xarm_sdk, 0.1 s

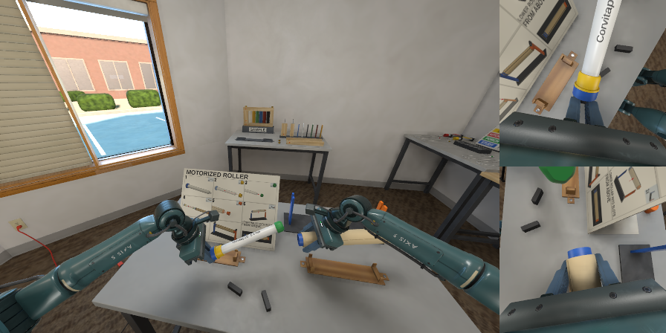R 529 -112 129, 14 47 -87, 96 15 24, 45. L 436 187 117, 16 -35 -92, -95 -32 -4, 10. Base. Camera 120 14 607, 88 14 -45, 15 -99 0
right.set_servo_cartesian([529.4, -111.7, 128.7, 164.8, -25.6, 105.6])
right.set_gripper_position(350)
left.set_servo_cartesian([435.9, 187.2, 116.9, -177.2, -22.4, -72.4])
left.set_gripper_position(74)
base.move(0.0, 0.0, 0.0)

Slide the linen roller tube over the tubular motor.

right.set_servo_cartesian([528.6, -105.3, 159.7, 158.1, -20.3, 113.2])
right.set_gripper_position(273)
left.set_servo_cartesian([435.7, 187.1, 117.8, -177.2, -23.0, -72.4])
left.set_gripper_position(0)
